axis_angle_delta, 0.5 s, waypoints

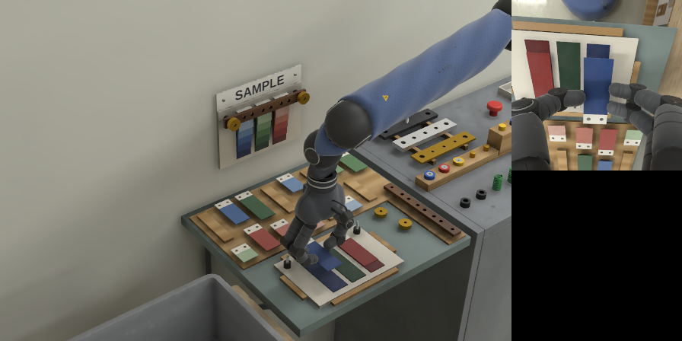R 604 25 55, 0 0 -100, 12 99 0, 32, tips 0 -28 159, 15 26 160, -15 26 160. Base. Camera -318 1038 1225, 61 -55 -57, -67 -74 0

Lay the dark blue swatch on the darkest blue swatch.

position: 0.1 0.0 -2.5; rotation: -0.31 0.62 0.72 0.1; gripper: 1.7; thumb: 0.0 0.2 -0.1; index: 0.0 -0.3 -0.1; middle: 0.0 -0.2 0.0
base: 0.0 0.0 0.0
